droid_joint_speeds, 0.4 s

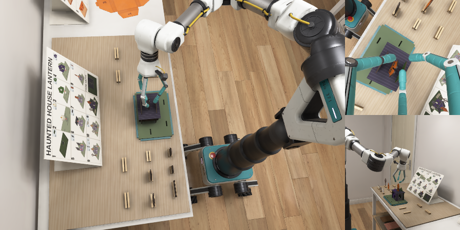R joints 40 59 -47 118 84 -80 47, 488 -202 196, 1 42 -91, 100 2 2, 29, tips 0 -21 199, 18 10 199, -18 11 199. Torso joints 504. Base. Camera 573 191 1174, -16 -31 -94, -98 14 12

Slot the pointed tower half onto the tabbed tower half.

[-0.06, -0.42, -0.14, -0.09, -0.25, 0.18, 0.21, 0.73, 0.000, -0.007, 0.000, 0.006, 0.004, 0.000, -0.006, 0.003, 0.000, 0.000, 0.000, 0.000, 0.000]
